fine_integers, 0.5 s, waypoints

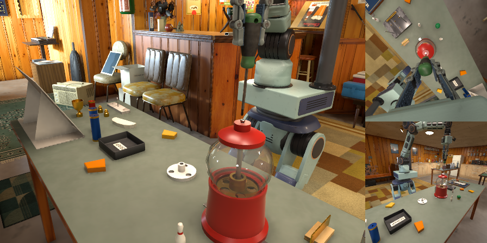R 458 275 456, 0 0 -100, 96 -28 0, 30. Base. Camera 864 665 486, -51 -78 -36, -84 55 0
45824,27483,45607,25101,18829,-5,3033,0,0,0

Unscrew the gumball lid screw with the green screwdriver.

45757,27227,45662,31294,2660,95,0,-13,2,0
